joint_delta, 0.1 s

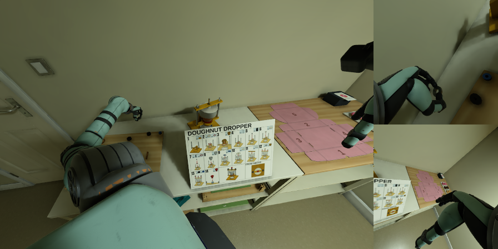R joints 137 46 -92 107 -110 92 -118, 405 10 482, 0 0 -100, 100 0 0, 81, tips 13 -10 103, 18 89 104, 3 90 105. L joints -29 53 48 83 77 -70 21, 190 754 142, 0 1 -100, -73 -68 -1, 9, tips 14 -24 91, 15 -53 92, 5 -38 54. Torso joints 320. Base. Head 52 41. Camera 70 69 655, 42 59 -69, 79 -61 -4

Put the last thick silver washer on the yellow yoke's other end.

L533540472506554476469496t500498499i501504498m500500499 B500500500
